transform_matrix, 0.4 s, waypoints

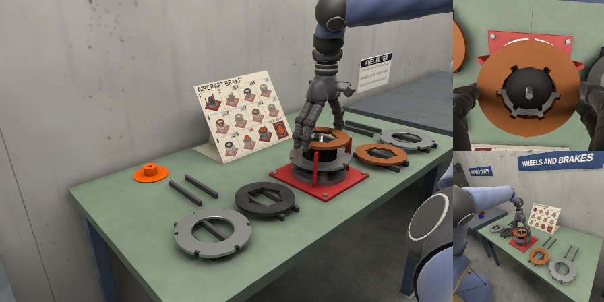R 337 -684 130, 0 1 -100, 50 86 1, 145, tips 0 -84 176, 15 83 177, -15 84 177. Base. Camera 244 291 513, 34 -85 -41, -94 -35 -4
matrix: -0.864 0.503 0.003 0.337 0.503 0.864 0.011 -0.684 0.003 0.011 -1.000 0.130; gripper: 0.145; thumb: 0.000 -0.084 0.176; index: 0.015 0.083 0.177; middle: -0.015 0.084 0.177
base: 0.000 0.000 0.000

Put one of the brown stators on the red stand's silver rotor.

matrix: -0.864 0.503 0.003 0.337 0.503 0.864 0.011 -0.683 0.003 0.011 -1.000 0.116; gripper: 0.130; thumb: 0.000 -0.046 0.180; index: 0.015 0.055 0.181; middle: -0.015 0.055 0.181
